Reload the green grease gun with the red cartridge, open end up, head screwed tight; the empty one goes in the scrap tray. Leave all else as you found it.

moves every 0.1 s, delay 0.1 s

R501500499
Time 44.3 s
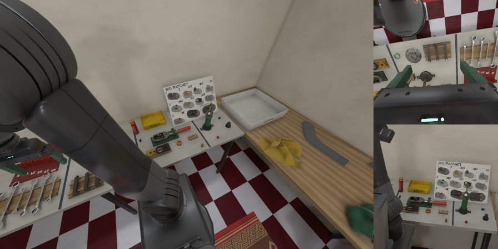C546 R370611300500600500407500463110e453511280

R508500503500505500500
R519500510500512500500
R531500519500516500500
R541500526500518500500
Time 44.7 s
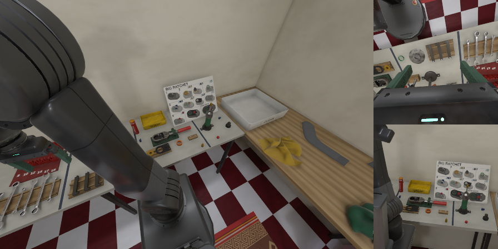C546 R375611303500600500403500474110e455510280

R547500529500518500500
R549500530501518500500
R548500530501518500500
R548500530500518500500
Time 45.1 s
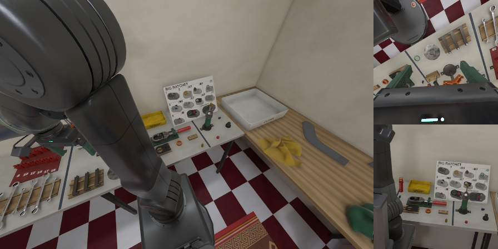C546 R394611316500600500400500501110e469508282

R548500530500518500500
R548500530501518499500
R548500530501518499500
R548499531500517499500
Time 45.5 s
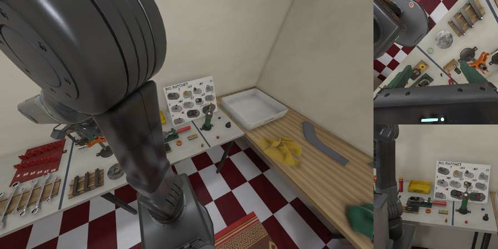C546 R414610330499600500404500527110e480507279

R548499531500517499500
R547500531501518499500
R547500530501518499500
R548500531501518500500
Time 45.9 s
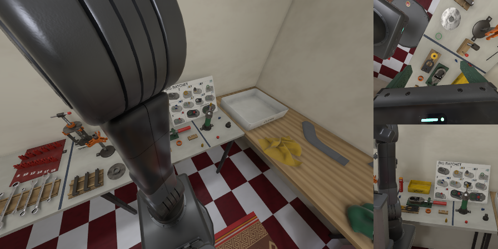C546 R434610343500600499414500552110e485507276

R548500531501518500500
R548500531501518499500
R548500531500518499500
R548500532500518499500
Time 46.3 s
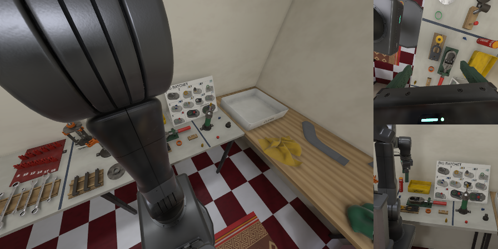C546 R454610356499600500431500573110e483507275

R548500532501518499500
R548500532501518499500
R548500531500518499500
R548500532500517499500
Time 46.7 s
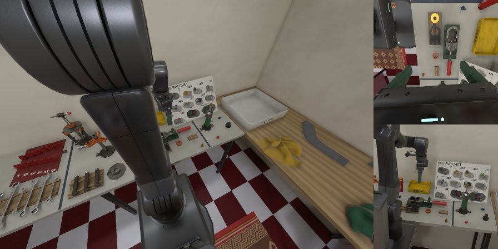C546 R474610370499600500453500588110e479507283

R548500532500517499500
R548500531500518499500
R548500531501518499500
R548500532501518499500
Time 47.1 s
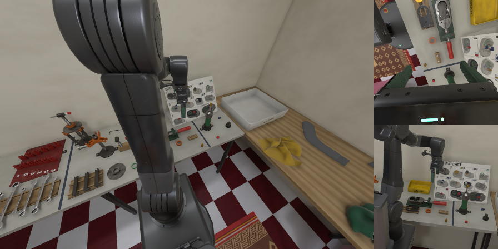C546 R494609383499600499478501598110e479509297

R548500532500518499500
R548501531500518499500
R547501531501518499500
R547500530501517500500
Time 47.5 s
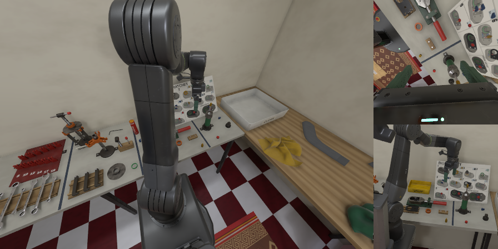C546 R515609397500600499505501600110e485513312

R547500530500517500500
R546500529500518499500
R539500525500518499500
R529500518501518499500
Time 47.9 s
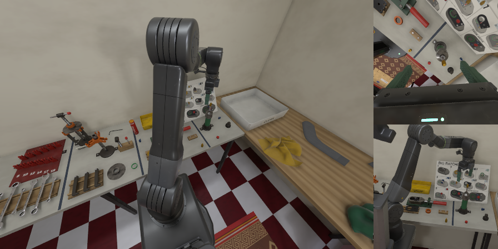C546 R534609410500600499531501595110e494520327

R517500510501513500500
R506500503
hold
R499500498500500499500
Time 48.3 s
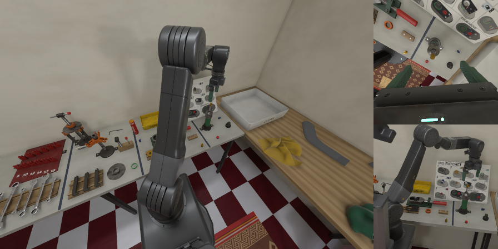C546 R541609414499600500545501589110e498524333

hold
R500501498500500500460
R499507498501504500460
R498516498501510500460
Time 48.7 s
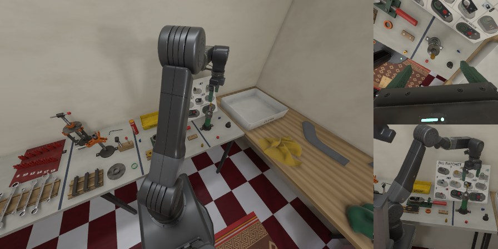C546 R541609414500600500546500589110e498524333

R497527497500514500460
R498538497500515500479
R497544496500515500500
R497545496500515500500
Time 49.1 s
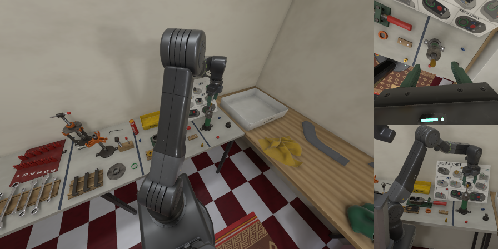C546 R540620414500600500560500580070e499525336

R497539496500515500500
R498531497500515499500
R498522498501514499500
R499516498501514500500
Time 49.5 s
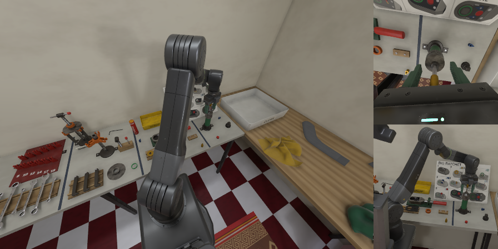C546 R539637413500600499577500564064e500529341

R500510498500511500500
R500504498500505500500
R499501499
R499500499500500500473
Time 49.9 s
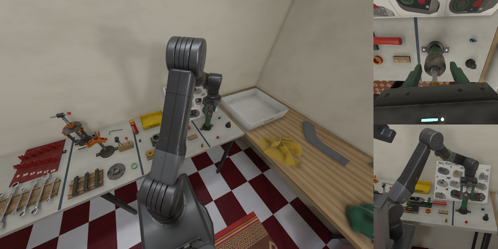C546 R539641413500600500586500552064e501531343

hold
hold
R500500498
hold
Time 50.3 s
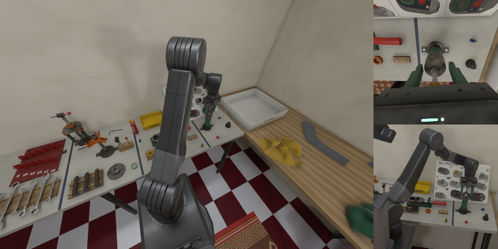C546 R539641413500600500586500552058e501531343

hold
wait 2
R501500499501492500500
R501500499501484500500
R501500498500475499500
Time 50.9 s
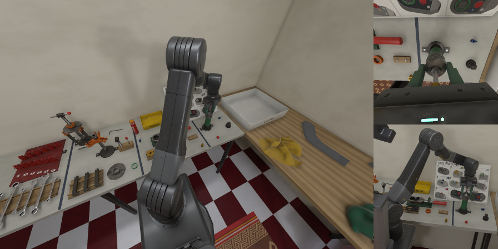C546 R539641413500600500584500555048e501531343

R501500499500467499500
R501500499500457499500
R501500499500449499500
R501500499501445500500
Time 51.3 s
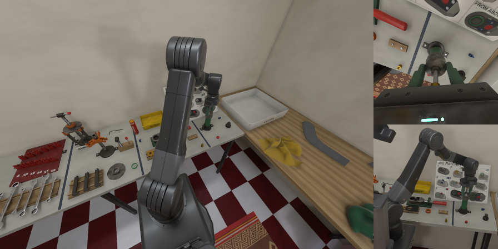C546 R539641413500600500551500586048e501531343

R501500499501445500500
R501500499500445499500
R501500499501444499500
R501500499501444499500
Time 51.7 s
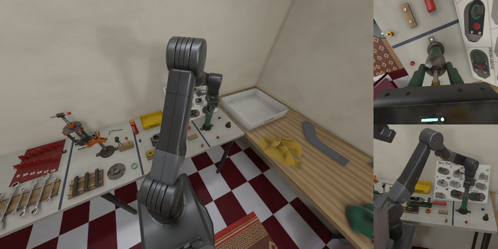C546 R539641413500600500473500596048e501531343

R501500499501445500500
R501500499501445500500
R501500499501445500500
R501500499501445500500
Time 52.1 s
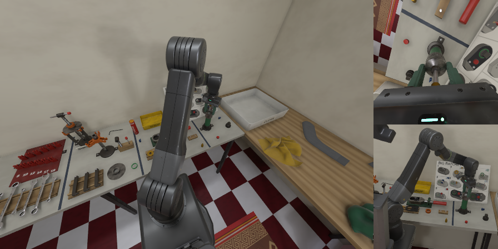C546 R539641413500600499412500547048e501531343

R501500499501445500500
R501500499501444500500
R501500499500444500500
R501500499500445500500
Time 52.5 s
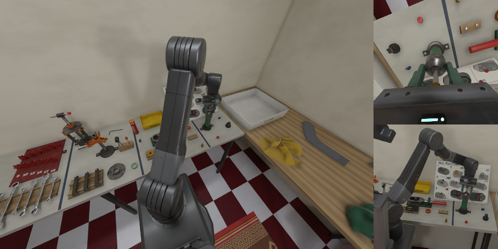C546 R539641413500600500405500469048e501531343

R501500498500445500500
R501500498500445500500
R501500498500445500500
R501500498500445500500
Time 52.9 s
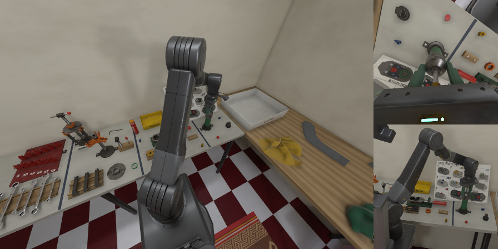C546 R539641413500600500457500410048e501531343

R501500498500445500500
R501500499500445500500
R501500499500444499500
R501500499500444499500
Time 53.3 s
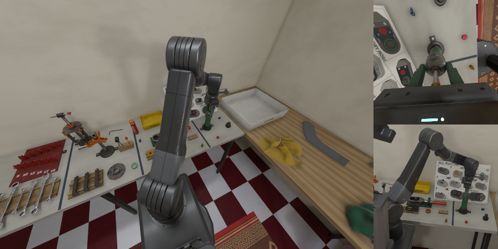C546 R539641413499600500535500406048e501531343

R501500498500448499510
R501500498500467499508
hold
hold
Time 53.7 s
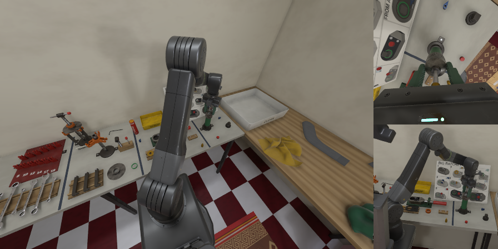C546 R539641413500600500586500449048e501531343

hold
hold
R499500499500503500500
R499500499500523500500
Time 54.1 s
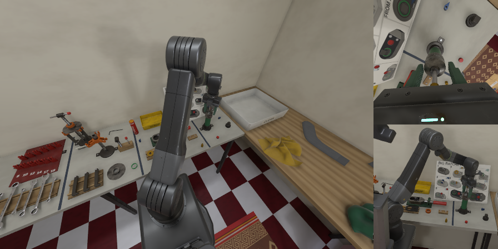C546 R539641413500600500587500451056e501531343

R500500499501544500500
R500499498501554500500
R500499498500556500500
R499500499500556500500
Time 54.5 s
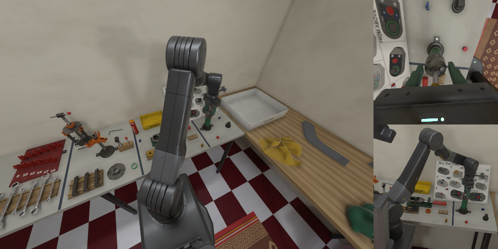C546 R539641413500600500550500413056e501531343

R499501499500556500500
R499500498500556500500
R500500498500556500500
R500500499500556500500
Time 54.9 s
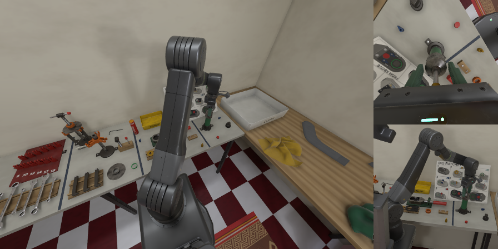C546 R539641413500600500469500405056e501531343

R500500499501556500500
R499500499501556500500
R499500498500556500500
R499500498500556500500
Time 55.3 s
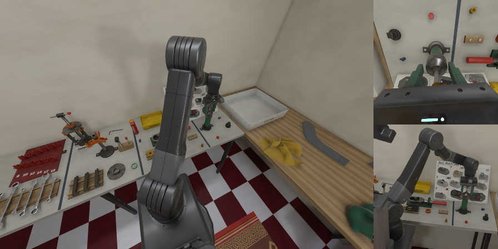C546 R539641413500600500409500458056e501531343

R500501499500556500500
R500500499500556500500
R500500498500556500500
R499500498501556500500
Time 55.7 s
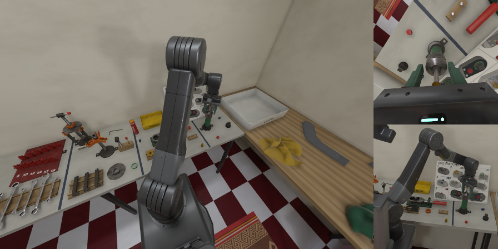C546 R539641413500600500408500539056e501531343

R499500498501556500500
R499500499500556500500
R500500499500556500500
R500501499501556500500
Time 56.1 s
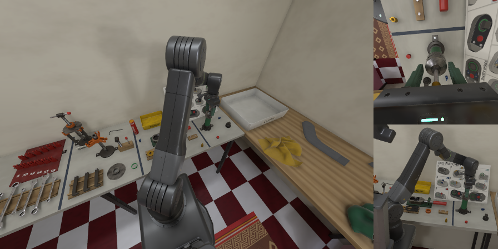C546 R539641413500600500467500594056e501531343

R500500498501556500500
R499500498500556500500
R499500499500556500500
R499501499501556500500
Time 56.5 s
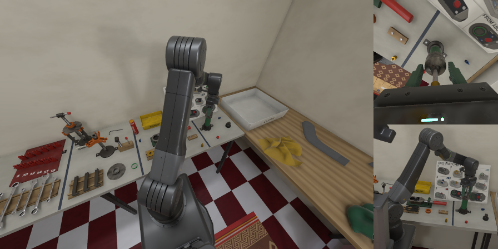C546 R539641413500600500547500588056e501531343

R500501498501552500500
R500500498500533500500
R500500499500512500500
R499500499500502500500
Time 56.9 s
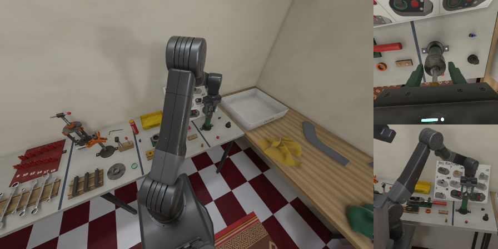C546 R539641413500600500592500540056e501531343

R499500498500500500480
hold
hold
hold
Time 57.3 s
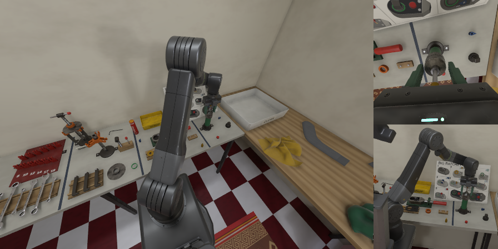C546 R539641413500600500593500536051e501531343

hold
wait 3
R501500499501477500500
R501500499501454500500
R501500499500444500500
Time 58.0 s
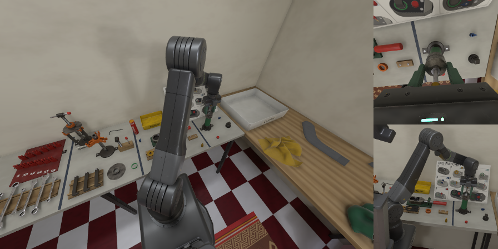C546 R539641413500600500588500547048e501531343

R501500499500443499500
R500500499500443499500
R500500499500443499500
R500500499500443500500
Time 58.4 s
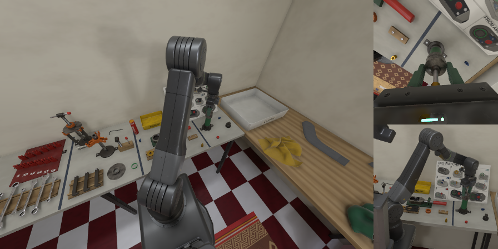C546 R539641413500600500526500597048e501531343

R501500499500444500500
R501500499500444500500
R501500499501444500500
R501500498501444500500
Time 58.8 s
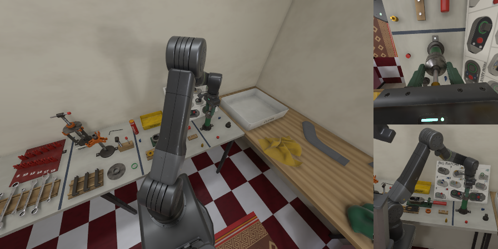C546 R539641413500600500454500589048e501531343

R500500498501444500500
R500500498501444500500
R500500498500444500500
R501500498500444500500
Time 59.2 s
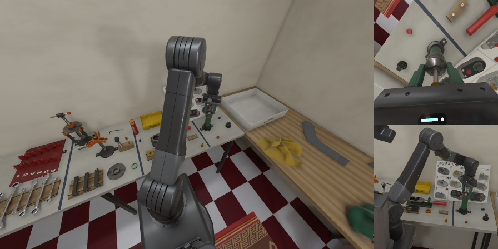C546 R539641413500600500404500527048e501531343

R501500498500443500500
R501500498500443500500
R501500498500444500500
R501500498500444500500
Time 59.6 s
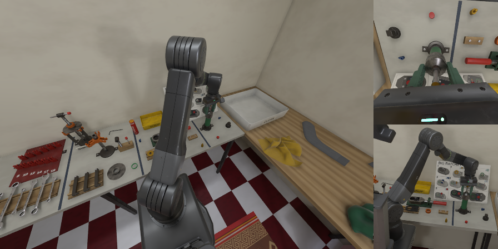C546 R539641413500600500416500446048e501531343

R501500498500444499500
R501500498500444499500
R501500498500444499500
R501500499500444499500
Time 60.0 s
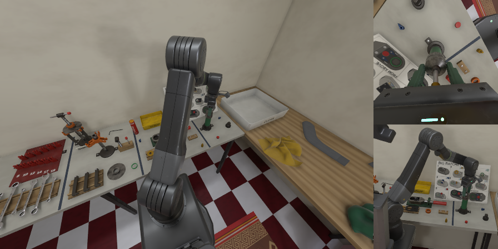C546 R539641413500600500493500400048e501531343

R501500499500444499500
R501500499500444499500
R501500499500447499510
R501500499500466499508
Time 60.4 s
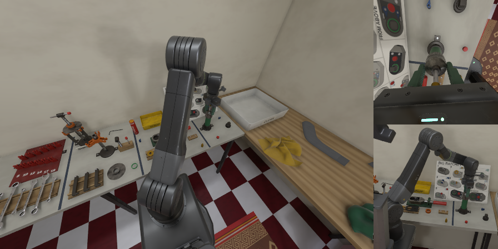C546 R539641413500600500561500421048e501531343

hold
hold
hold
hold
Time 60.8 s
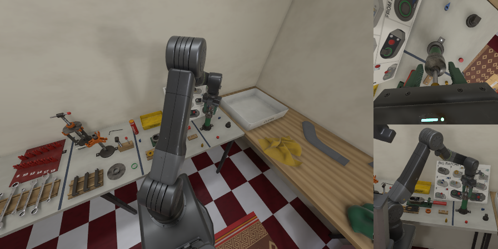C546 R539641413500600500587500451056e501531343

R499500498500504500500
R500500498501523500500
R500500498501544500500
R500500498500554500500
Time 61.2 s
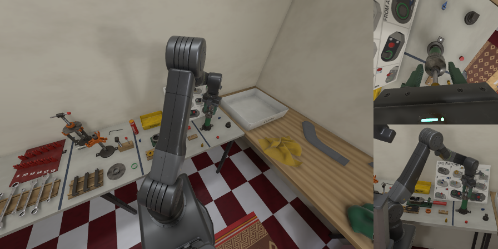C546 R539641413500600500579500439056e501530343

R499500499500556500500
R499500499500556500500
R499500499500556500500
R500500499500556500500
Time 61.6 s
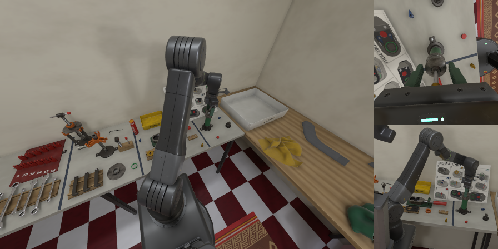C546 R539641413500600500510500401056e501530343

R500500498501556500500
R500500498501556500500
R499500498500556500500
R499501499500556500500
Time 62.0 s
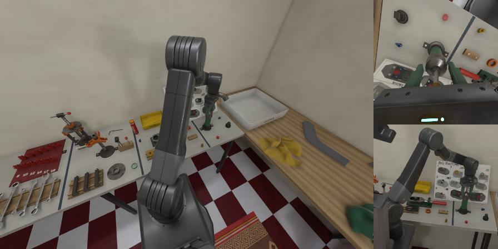C546 R539640413500600500434501425056e501530342

R500500499500556500500
R500500498500556500500
R500500498500556500500
R499500498501556500500
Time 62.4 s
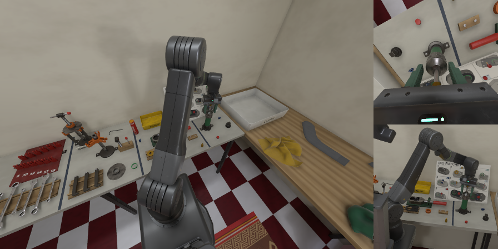C546 R539640413500600500400500499056e501531343

R499500499501556500500
R499500499500556500500
R500501499500556501500
R500500498501556500500
